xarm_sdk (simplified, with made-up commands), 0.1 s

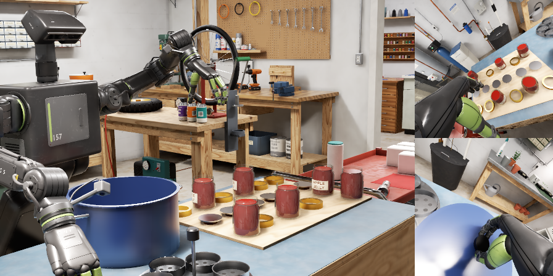R 655 -489 937, 0 8 -100, 92 -40 -3, 29, tips 15 24 124, 24 68 125, 6 69 125, -10 40 64, -21 39 57. L 366 350 1197, 0 0 -100, -100 0 0, 96, tips 15 12 123, 21 -106 124, 4 -106 125, -13 -107 122, -28 -104 102. Base. Camera 1327 -1119 1383, -54 83 -17, 84 54 -3
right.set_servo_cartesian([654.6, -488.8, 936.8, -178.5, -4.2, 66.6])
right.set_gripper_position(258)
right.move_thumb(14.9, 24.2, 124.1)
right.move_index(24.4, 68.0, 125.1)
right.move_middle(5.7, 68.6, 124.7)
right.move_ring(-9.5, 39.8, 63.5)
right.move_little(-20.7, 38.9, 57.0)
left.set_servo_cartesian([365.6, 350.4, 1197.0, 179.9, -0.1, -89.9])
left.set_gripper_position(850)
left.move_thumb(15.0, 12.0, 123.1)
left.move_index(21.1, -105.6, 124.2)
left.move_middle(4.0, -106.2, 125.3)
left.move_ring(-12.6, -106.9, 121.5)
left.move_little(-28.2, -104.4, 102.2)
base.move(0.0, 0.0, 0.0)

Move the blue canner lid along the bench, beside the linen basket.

right.set_servo_cartesian([654.5, -488.6, 939.9, -178.4, -4.2, 66.6])
right.set_gripper_position(129)
right.move_thumb(18.8, 61.0, 109.1)
right.move_index(21.3, 47.0, 118.6)
right.move_middle(5.8, 49.6, 117.7)
right.move_ring(-9.6, 40.2, 61.2)
right.move_little(-20.4, 39.1, 54.9)
left.set_servo_cartesian([365.8, 350.3, 1197.0, 179.9, -0.1, -89.9])
